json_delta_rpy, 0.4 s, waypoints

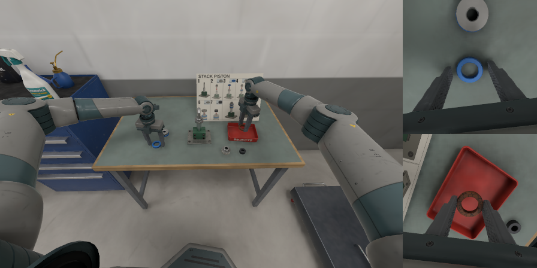R 791 -143 843, 0 0 -100, -89 -46 0, 49. L 629 344 794, 0 0 -100, -1 -100 0, 70. Base. Head 8 45. Camera 138 13 1415, 69 10 -71, 14 -99 0

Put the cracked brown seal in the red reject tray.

{"right": {"position": {"x": 0.0, "y": 0.0, "z": -20.0}, "rotation": {"roll": 0.3, "pitch": 0.3, "yaw": -0.5}, "grip": 0.29}, "left": {"position": {"x": -0.5, "y": 0.2, "z": -0.3}, "rotation": {"roll": 0.0, "pitch": -0.1, "yaw": 0.0}}, "base": {"forward": 0.5, "left": 0.2, "turn_left": 0.0}, "head": {"pan": 0.0, "tilt": -0.1}}
